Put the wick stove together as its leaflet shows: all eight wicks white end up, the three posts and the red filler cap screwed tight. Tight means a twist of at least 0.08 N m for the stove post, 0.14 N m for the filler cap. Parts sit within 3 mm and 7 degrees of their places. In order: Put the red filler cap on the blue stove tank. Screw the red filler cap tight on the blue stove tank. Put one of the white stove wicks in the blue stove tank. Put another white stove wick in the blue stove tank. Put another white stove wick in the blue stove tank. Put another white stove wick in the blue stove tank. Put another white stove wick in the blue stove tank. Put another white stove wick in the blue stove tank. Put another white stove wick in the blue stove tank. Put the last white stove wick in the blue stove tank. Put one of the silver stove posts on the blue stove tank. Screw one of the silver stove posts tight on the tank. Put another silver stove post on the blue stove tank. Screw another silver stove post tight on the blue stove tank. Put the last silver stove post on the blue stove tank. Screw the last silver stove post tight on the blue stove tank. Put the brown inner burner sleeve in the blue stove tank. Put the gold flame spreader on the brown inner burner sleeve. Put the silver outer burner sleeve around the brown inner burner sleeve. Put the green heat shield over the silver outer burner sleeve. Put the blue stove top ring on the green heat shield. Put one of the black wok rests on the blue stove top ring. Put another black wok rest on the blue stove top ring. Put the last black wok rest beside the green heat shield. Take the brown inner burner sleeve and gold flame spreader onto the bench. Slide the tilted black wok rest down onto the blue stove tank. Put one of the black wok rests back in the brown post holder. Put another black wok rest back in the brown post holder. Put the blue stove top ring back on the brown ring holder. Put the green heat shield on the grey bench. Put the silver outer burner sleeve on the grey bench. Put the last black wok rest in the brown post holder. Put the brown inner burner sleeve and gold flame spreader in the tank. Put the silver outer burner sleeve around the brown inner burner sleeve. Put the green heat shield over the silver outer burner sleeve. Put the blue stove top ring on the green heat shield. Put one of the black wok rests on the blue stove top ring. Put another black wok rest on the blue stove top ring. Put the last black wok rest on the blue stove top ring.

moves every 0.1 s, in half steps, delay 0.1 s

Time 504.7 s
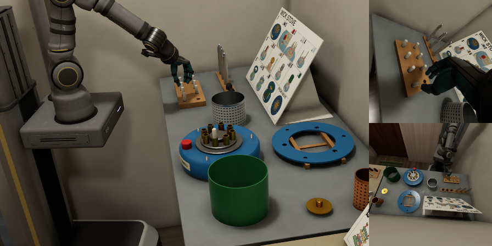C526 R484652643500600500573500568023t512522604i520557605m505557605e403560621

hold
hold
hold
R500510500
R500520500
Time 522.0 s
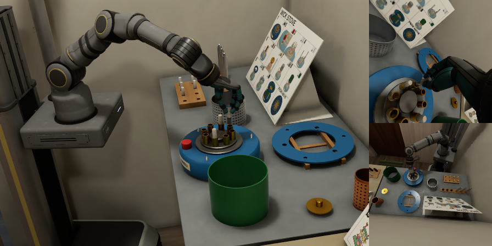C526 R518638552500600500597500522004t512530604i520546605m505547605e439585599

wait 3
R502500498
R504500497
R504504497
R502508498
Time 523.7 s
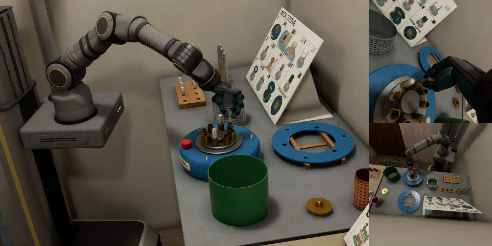C526 R519642552500600500597500522004t512530604i520546605m505547605e440586598

R500518500
R500518500t499506499i500498500m500496498
R498516500t500502500i500499500m500499500
R498514500t500499500i500501500m500501500
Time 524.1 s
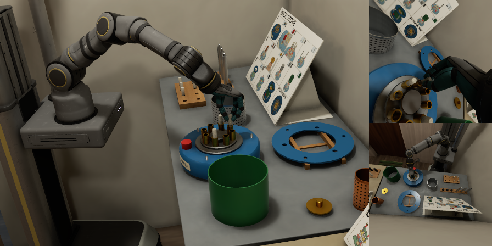C526 R519645552500600500597500522004t512529605i520546605m505547605e440587598

R500508500i500502500m500501500
Rt500498500i500502500m500502500
Rt500498500i500503500m500503500
Rt500494500i500506500m500507500
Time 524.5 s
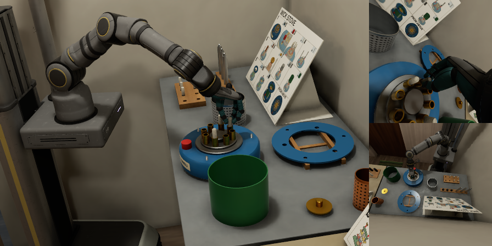C526 R519646552500600500597500522007t512528605i520548606m505548606e440587598

Rt500495500i500506500
Rt500497500i500505500
hold
hold
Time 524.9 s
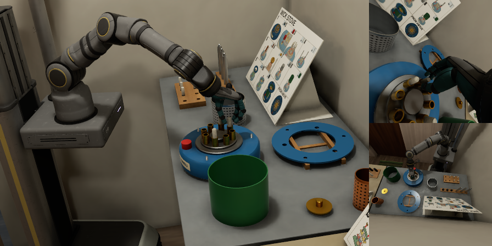C526 R519646552500600500597500522018t512523605i520554605m505555606e440587598

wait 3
R500482500
R498464500t501499500i500502500m500502500
R496452509500498500500
R492456522500496500500
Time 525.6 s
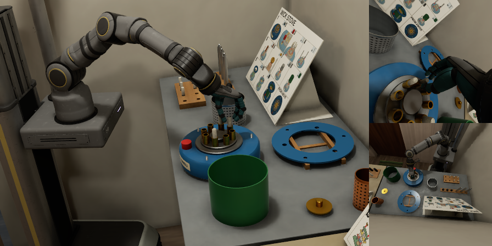C526 R519644552500600500597500522020t512523605i520555605m505555606e440586598

R486472545500490500500
R480486565500488500500e480458545
R474500589500482500500e472452554
R467506602500480500500e464448556
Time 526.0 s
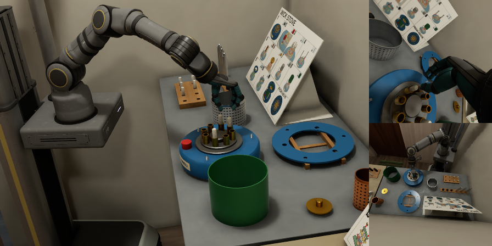C526 R517638558500600500596500527022t513522605i520557605m505557606e437581603

R463512615500478500500e455448553
R460514620502476500500
R459514624502476502500
R457514625500474502500
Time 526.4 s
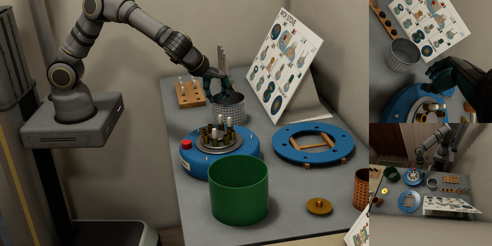C526 R511640578501600500592499539022t513522605i520557605m505557606e429571613

R457514626500474502500
R457514625500474500500
R457514625500476502500
R457514623500476502500
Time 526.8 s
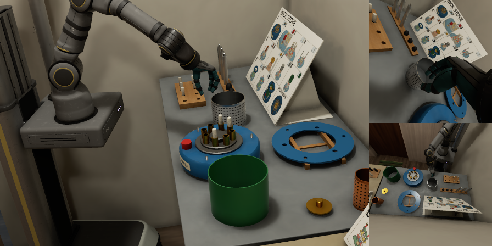C526 R503643600501600500585500552022t513522605i520557605m505557606e419565618

R455514625502476502500
R455514623502476500500
R455514623502476500500
R454514621500476500500
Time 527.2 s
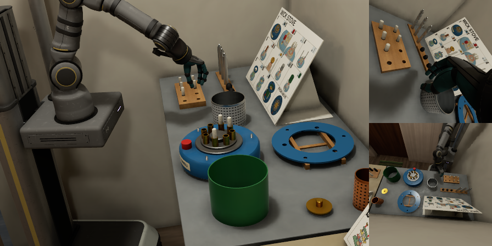C526 R495645622501600500577499564022t513522605i520557605m505557606e410561620

R455514617500476502500
R458514608500478502500
R465514594502482502500
R470516577502484500500
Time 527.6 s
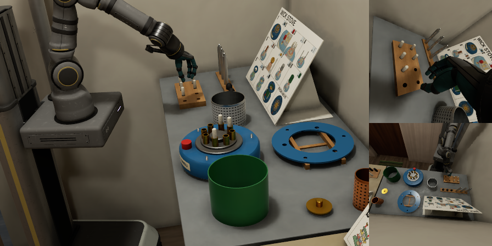C526 R487648643500600500567500575022t513522605i520557605m505557606e405560622

R480518553
R488518531500494500500
R494514513
R499510504500498500500
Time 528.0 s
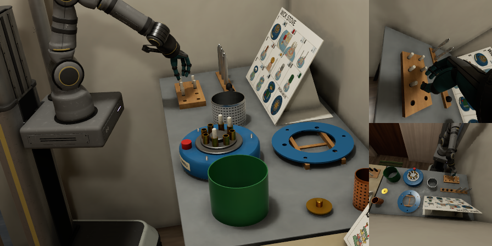C526 R483651654501600500561499579022t513522605i520557605m505557606e405560623

R500504502
R500502500
hold
hold
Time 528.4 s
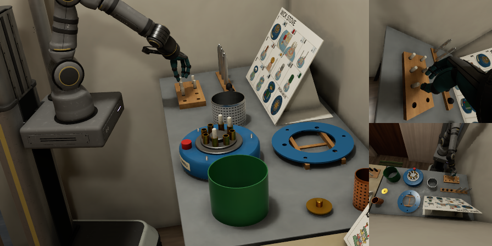C526 R482652655501600500560500580022t513522605i520557605m505557606e406560624

hold
R502510498
R500520498
R500534498
R500540500
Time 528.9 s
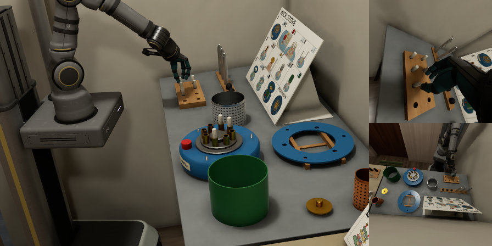C526 R482655655501600500560500580022t513522605i520557605m505557606e407560624

R500544498500500502500
R500540498t500505500i500497500m500496500
R500532498t500507500i500495500m500494500
R500522500i500494500
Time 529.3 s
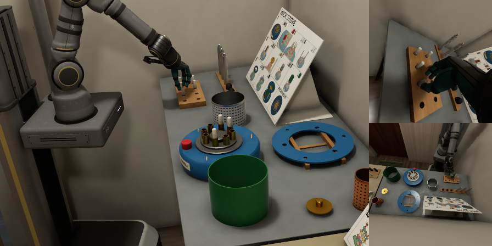C526 R482662655500600500560500580019t513524605i520556605m505555606e411562626

R500512500t500506500i500494500m500494500
Rt500506500i500494500m500494500
Rt500506500i500494500m500494500
Rt499501499i500494500m500499499
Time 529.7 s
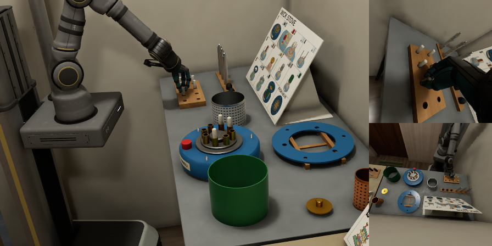C526 R482664655500600500560500580006t513530605i520549606m505549606e413563626

Rt499502499i500495500m500497499
Rt500509498i499498499m500495498
Rt501514496i499498498m500493497
Rt501513496
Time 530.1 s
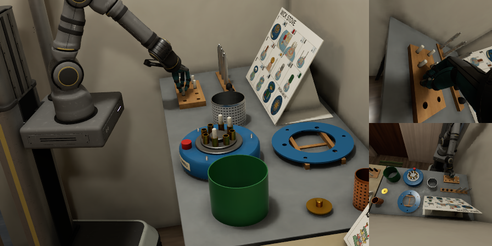C526 R482664655500600500560500580004t513530606i520545606m505549606e413563626

hold
Rt500508498m500495498
Rt500502500i500499500m500498500
R500498498t500499500i499500500m499500500
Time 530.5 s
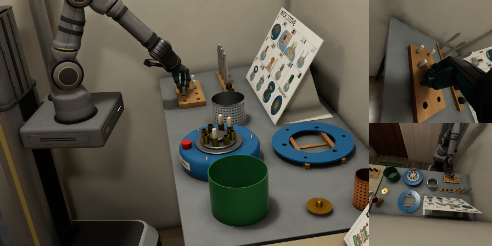C526 R482664655500600500560500580003t514532605i520546605m506549606e413563626

Rt500498500i500501500m500501500
R502498498t500498500i500502500m500502500
Rt500498500i500503500m500502500
Rt500495499i500506500m500505499
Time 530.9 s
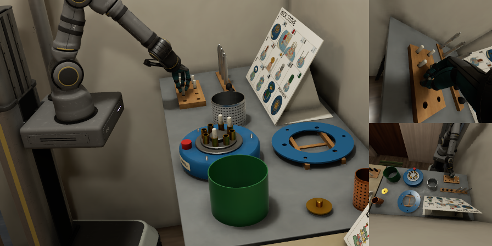C526 R482664655500600500560500580007t513529606i520548605m505551607e413563626

Rt499491499i500509500m500508499
Rt499493499m500505499
hold
Rt500499500
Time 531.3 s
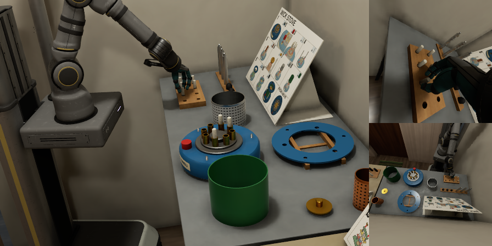C526 R482664655500600500560500580022t513522605i520556605m505558606e413563626

hold
R500496500
R500484500
R500470498
R500456498
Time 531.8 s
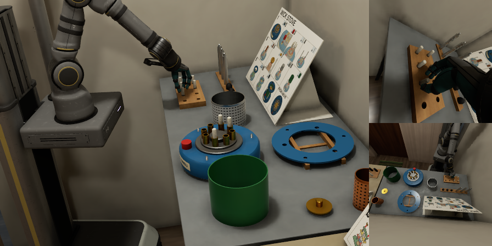C526 R482663655500600500560500580023t513521605i520557605m505557606e413562626

R500450498
R500456498
R502466498
R502478498
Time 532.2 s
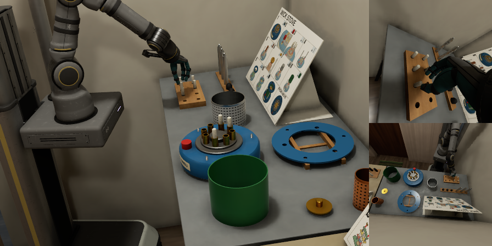C526 R482655655500600500560500580023t513521605i520557605m505557606e407561624

R502488500
R500494500
hold
hold
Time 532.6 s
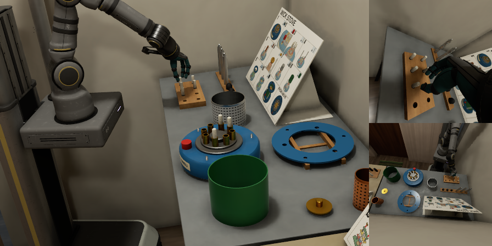C526 R482653655500600500560500580023t513521605i520557605m505557606e406560624

hold
R502510498
R502520498
R502534500
R500540500
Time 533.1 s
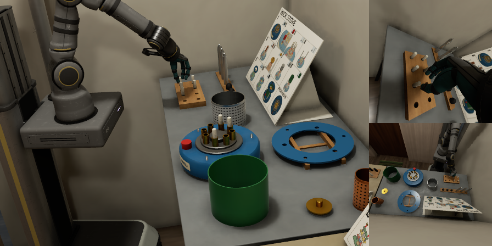C526 R482655655500600500560500580023t513521605i520557605m505557606e407560624

R500542500e526510517
R500540500t500504500i500497500m500496500
R500532500t500506500i500494500m500494500
R502524500t500506500
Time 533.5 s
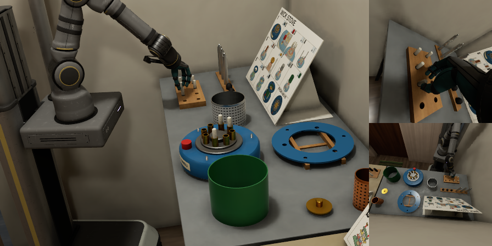C526 R482662656500600500560500580020t513523605i520556605m505556606e411562626

Rt500505500i500494500m500494500
Rt500505500i500494500m500494500
R500500498t500505500i500494500m500494500
Ri499494500
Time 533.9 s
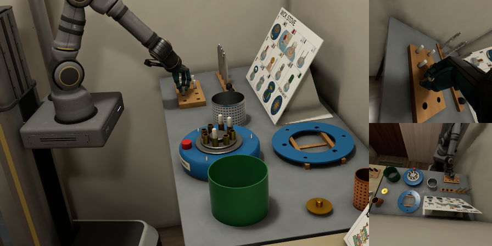C526 R482664656500600500560500580007t513529605i521548606m505549606e413563627

Rt500502499m500498499
Rt500507498i499498499m500496498
Rt501511496i499497498m500494497
Ri499498498m500495497
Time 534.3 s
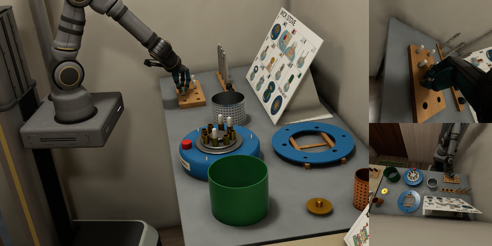C526 R482664656500600500560500580004t513529605i520545606m505548606e413563627

Rt500509497
R500496500
R500484500
R502468500
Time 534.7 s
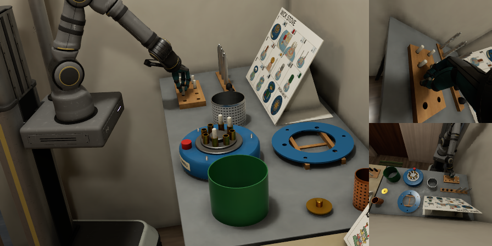C526 R482664656500600500560500580004t513530605i520546605m506548606e413563627

R502448498
R503438493
R508444476500502500500
R516458456500506500500
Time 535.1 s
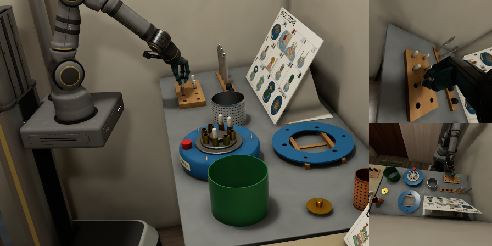C526 R482655655500600500560500580004t513530605i520546605m506548606e408561625

R527472432500510500500
R536478412500512500500
R540482392500512500500
R542480382500514500500
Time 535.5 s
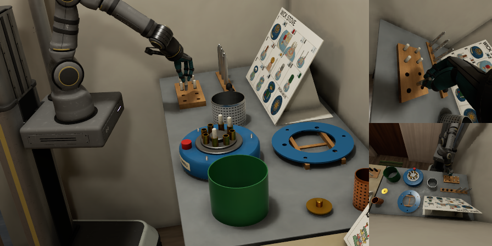C526 R487650643500600500565500576004t513530605i520546605m506548606e407560623

R543480375500516500500
R541478374500516500500t500510497m499494497
R538478372498516500500t500511496i500496499m499493497
R534478371498516500500
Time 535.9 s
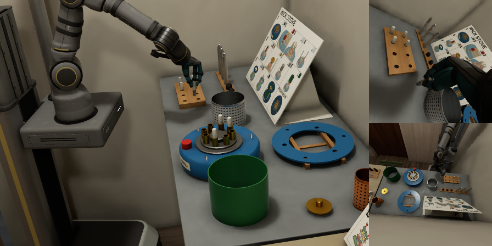C526 R494647622500600501572499570004t513530605i520546605m505548606e412562621

R530478370498518500500
R526478371500518500500
R521478370500518500500t499510497e542522477
R517476368500518498500e544526473
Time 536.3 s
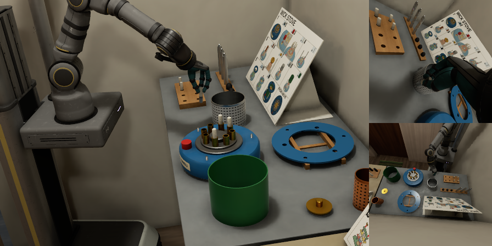C526 R500643599500600500578500562003t513531604i521545605m505548606e418565617

R513476369500518498500
R509476368500518500500
R507478368500518500500
R503482369500518500500
